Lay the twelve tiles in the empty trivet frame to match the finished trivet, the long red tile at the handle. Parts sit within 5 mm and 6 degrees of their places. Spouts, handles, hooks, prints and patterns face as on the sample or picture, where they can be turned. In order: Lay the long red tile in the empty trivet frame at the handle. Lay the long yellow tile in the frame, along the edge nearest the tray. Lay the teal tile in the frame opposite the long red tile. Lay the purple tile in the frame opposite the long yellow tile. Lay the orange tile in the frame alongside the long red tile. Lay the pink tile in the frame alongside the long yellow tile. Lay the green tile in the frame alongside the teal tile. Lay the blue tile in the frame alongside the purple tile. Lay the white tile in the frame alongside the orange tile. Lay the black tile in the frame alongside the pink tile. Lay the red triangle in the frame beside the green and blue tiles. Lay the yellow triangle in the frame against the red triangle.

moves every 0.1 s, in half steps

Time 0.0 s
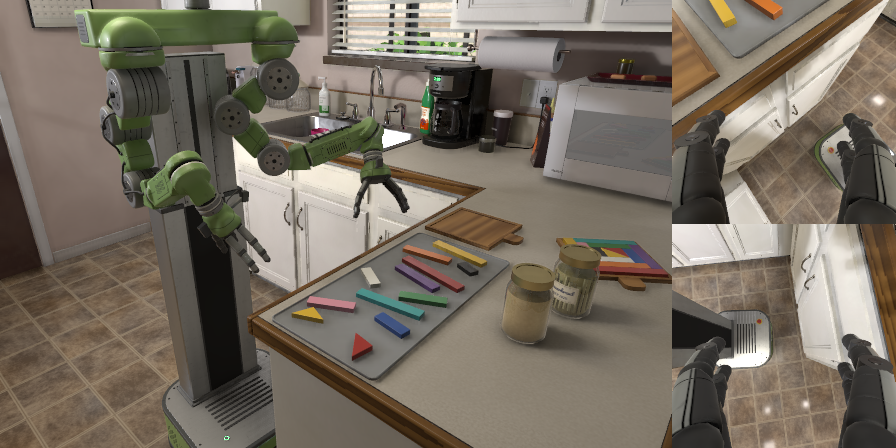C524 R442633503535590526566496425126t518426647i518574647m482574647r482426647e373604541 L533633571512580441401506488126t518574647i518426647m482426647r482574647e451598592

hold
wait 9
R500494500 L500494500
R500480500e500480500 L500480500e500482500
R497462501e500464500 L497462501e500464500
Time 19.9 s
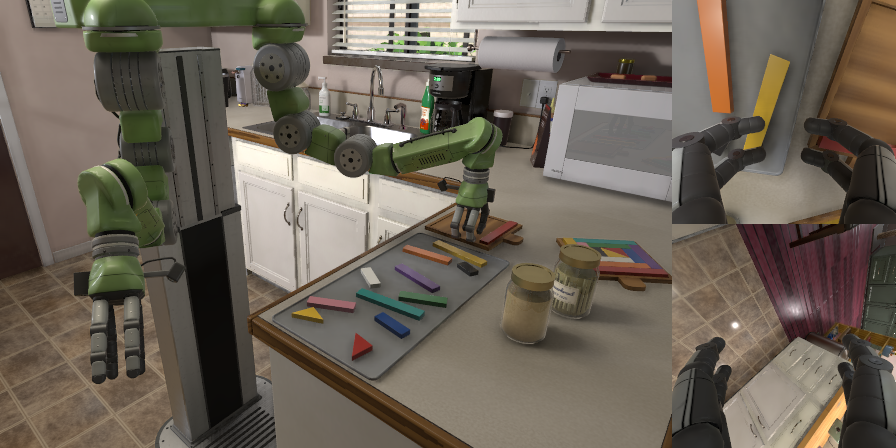C524 R428608371515579440533439428126t518426647i518574647m482574647r482426647e403600472 L582628513500600500557500582038t518527631i518473631m482473631r482527630e512583541

L472506480500536500500
L476506483499532502500
L480508487499526502500
L486508492500518500500
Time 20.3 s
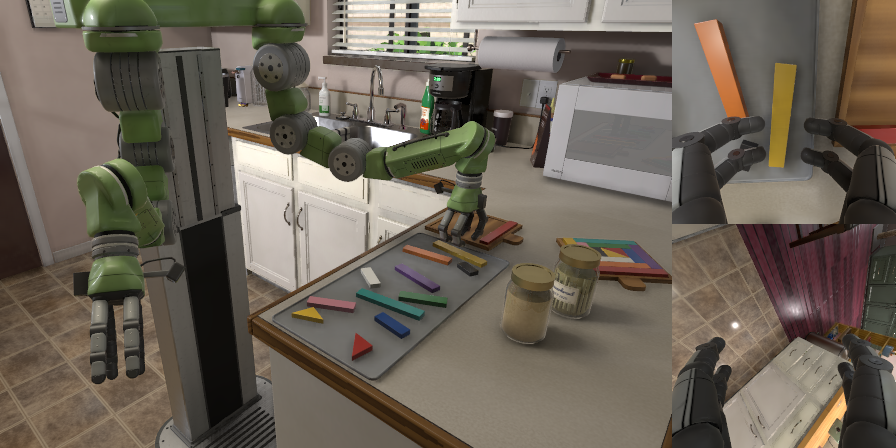C524 R428608371515579440533439428126t518426647i518574647m482574647r482426647e403600472 L577630509500600500575500567038t518527631i518473631m482473631r482527630e508585540

L491510495500510500500
hold
hold
hold
hold
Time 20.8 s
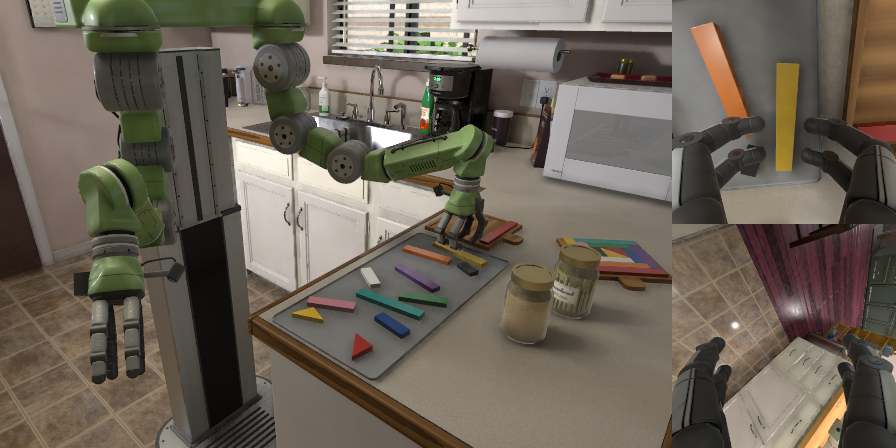C524 R428608371515579440533439428126t518426647i518574647m482574647r482426647e403600472 L576631509500600500577500563038t518527631i518473631m482473631r482527630e508586540

hold
L498498503
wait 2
L499500502
hold
L499502502t500496500i500503500m500503500r500497500
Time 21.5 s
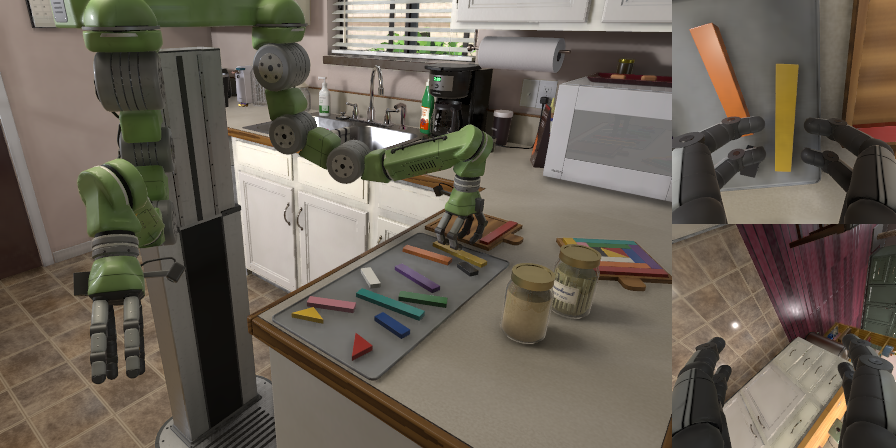C524 R428608371515579440533439428126t518426647i518574647m482574647r482426647e403600472 L576632509500600500577500563038t518527631i518473631m482473631r482527630e508586540

L499514502t500494500i500505500m500505500r500495500
L499526502500502500500i500505500m500505500
L499528502i500505500m500505500r500495500
L499522502t500499500i500505500m500505500r500495500
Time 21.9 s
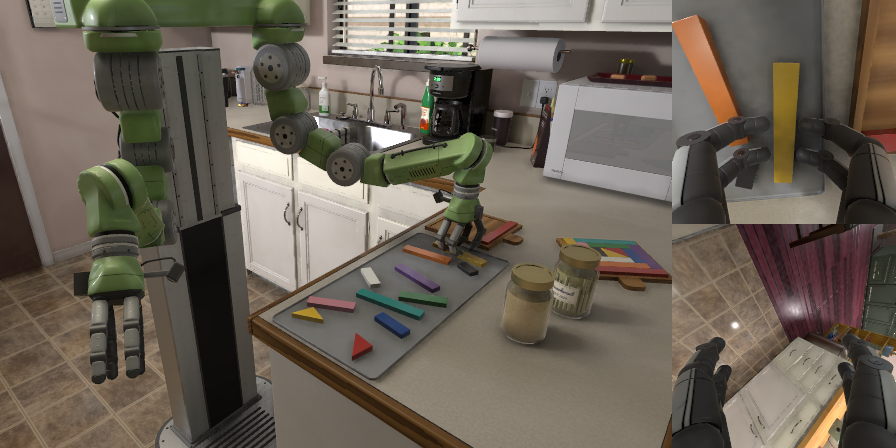C524 R428608371515579440533439428126t518426647i518574647m482574647r482426647e403600472 L576637509499600500578501563026t518521631i518479631m482479631r482521630e507588540

L499512502t500498500i500505500m500505500r500495500
Lt500497500i500505500m500505500r500495500
Lt500497500i500505500m500505500r500495500
Lt500496500i500500499m500500499r500501500
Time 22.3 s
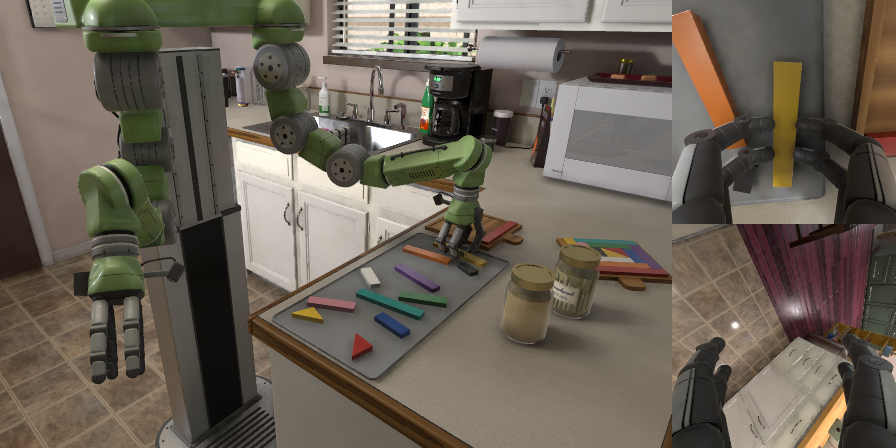C524 R428608371515579440533439428126t518426647i518574647m482574647r482426647e403600472 L576637509500600500578500563019t518518631i518483631m482483631r482518631e507589540

Lt500496500m500500499r500500499
Lt500499499i500505498m500505498r500495498
Lt500499498i500509497m500508497r500493497
Lt500498497i500510496m500509496r500493497
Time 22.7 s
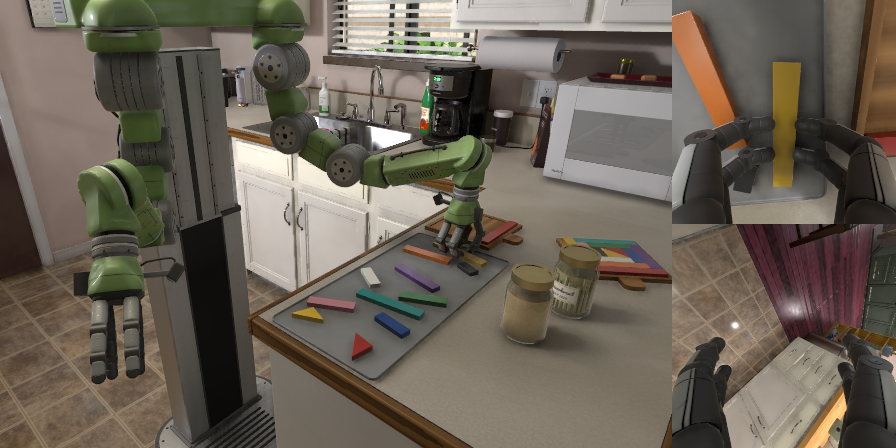C524 R428608371515579440533439428126t518426647i518574647m482574647r482426647e403600472 L576637509500600500578500563019t518518631i518484631m482483631r482518631e507589540

Lt500496497r500491496
L498492503i500509496m500509496r500490495
L500484504t500495497i500510495m500510495r500489495
L501466510t500494497i500511495r500488494
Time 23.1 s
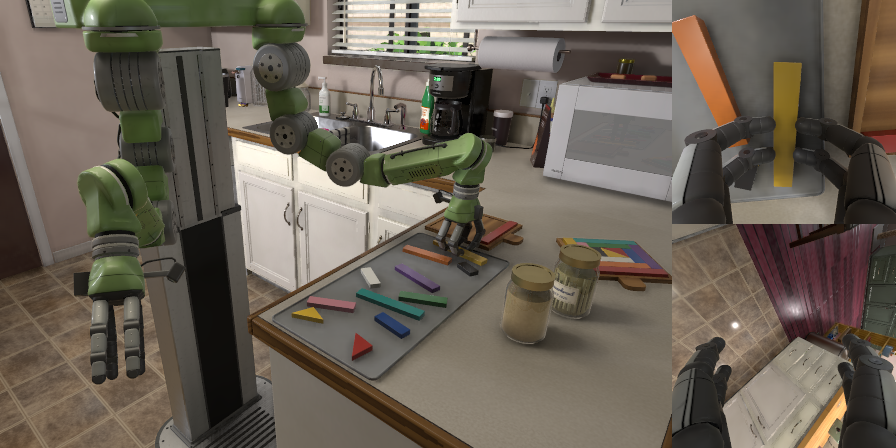C524 R428608371515579440533439428126t518426647i518574647m482574647r482426647e403600472 L576636509500600500578500563019t518518630i518484631m482484631r482518631e507588540

L503454521500498500500m500511495r500487494
L506452551500494500500
L512462580500490500500
L516478599500490500500
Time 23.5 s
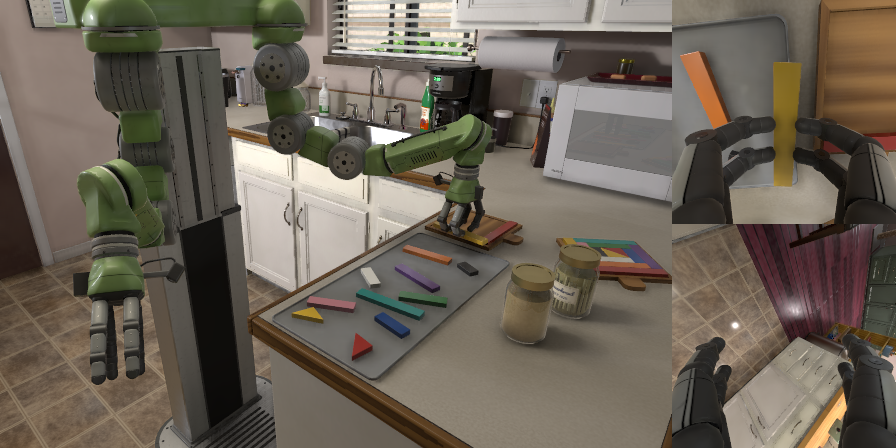C524 R428608371515579440533439428126t518426647i518574647m482574647r482426647e403600472 L579627521500600500575500567019t518518630i518484631m482484631r482518631e508585544

L517496602500490500500
L515510587500490500500
L511518566502492501500
L506518539
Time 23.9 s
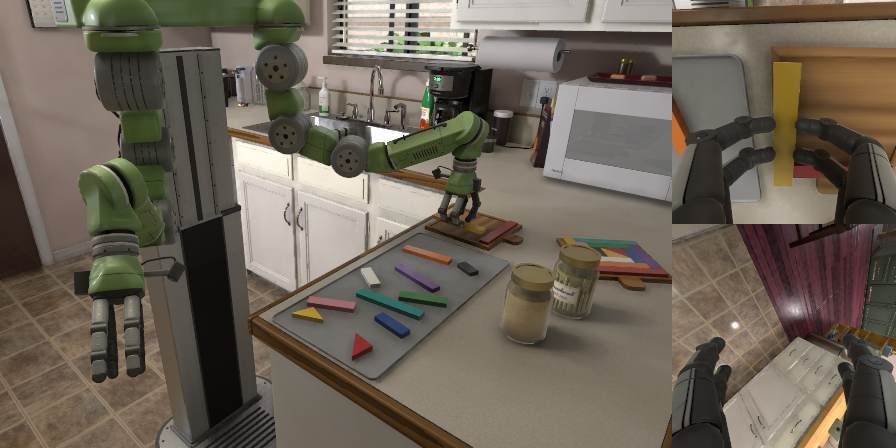C524 R428608371515579440533439428126t518426647i518574647m482574647r482426647e403600472 L582630538499600500570501571019t518518630i518484631m482484631r482518631e509586551

L502516520
L497510508
hold
hold
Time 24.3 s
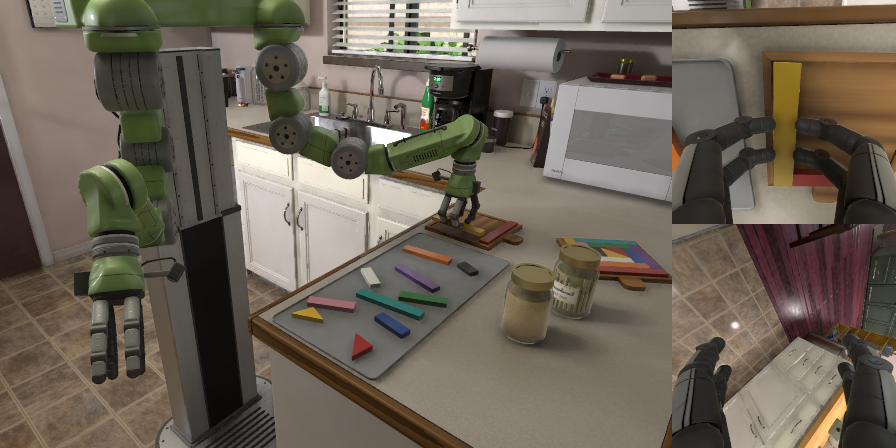C524 R428608371515579440533439428126t518426647i518574647m482574647r482426647e403600472 L582632539499600500570500571019t518518630i518484631m482484631r482518631e508587552

hold
hold
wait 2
L496502500500498500500
L494508501
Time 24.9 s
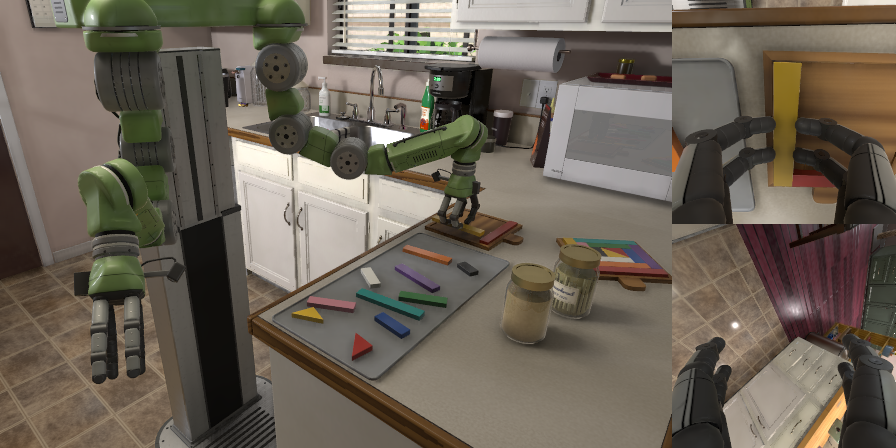C524 R428608371515579440533439428126t518426647i518574647m482574647r482426647e403600472 L582632539499600500570500571019t518518630i518484631m482484631r482518631e508588552

L494512501502498501500
L497512501
L498508499
L500504500
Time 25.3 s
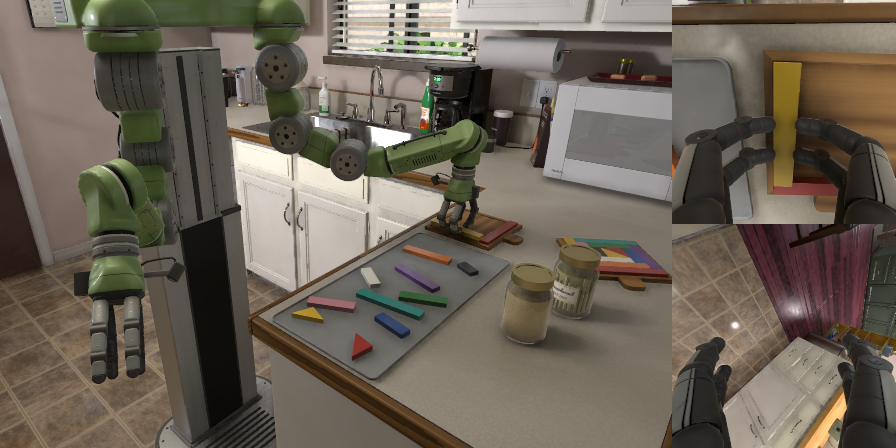C524 R428608371515579440533439428126t518426647i518574647m482574647r482426647e403600472 L582635539499600501570500572019t518518630i518484631m482484631r482518631e508589552

L500504500498500499500
L497508501497500498500
L494506501r500487493
L494502501
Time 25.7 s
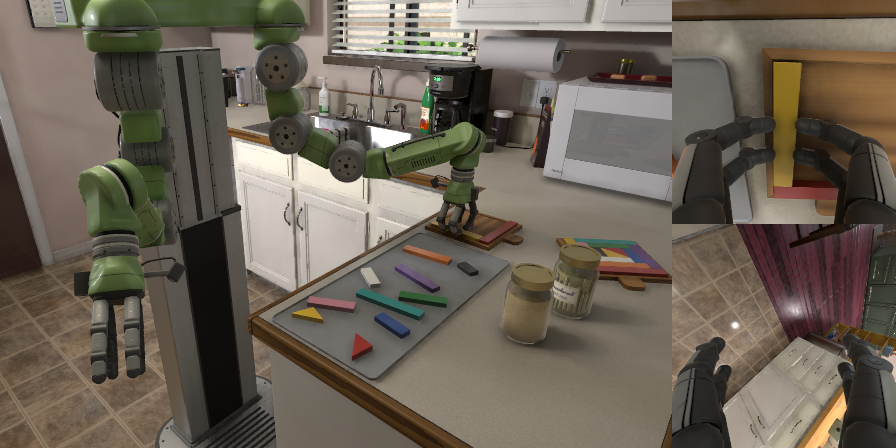C524 R428608371515579440533439428126t518426647i518574647m482574647r482426647e403600472 L581636539499600499570501572019t518518630i518484631m482484631r482518631e507590552

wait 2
L498498499
hold
Lt500496498i500508496m500508496r500490495
L497500501t500498499i500503499m500503499r500496498
Lt500501500i500499500m500499500r500501500
L497500501t500502500
